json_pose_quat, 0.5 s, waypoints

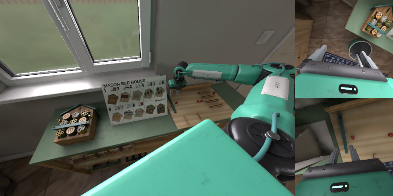R 482 -462 130, 0 0 -100, -30 -95 0, 36. L 491 506 443, 0 0 -100, 0 -100 0, 110. Base. Head -28 48. Camera 123 -38 656, 59 -32 -74, -48 -88 0
{"right": {"position": [0.482, -0.462, 0.130], "rotation": [0.000, 0.988, -0.153, 0.000], "gripper": 0.036}, "left": {"position": [0.491, 0.506, 0.443], "rotation": [0.000, 1.000, 0.000, -0.001], "gripper": 0.110}, "base": [0.000, 0.000, 0.000], "head": [-0.497, 0.835]}

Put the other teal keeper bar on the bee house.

{"right": {"position": [0.481, -0.463, 0.022]}}
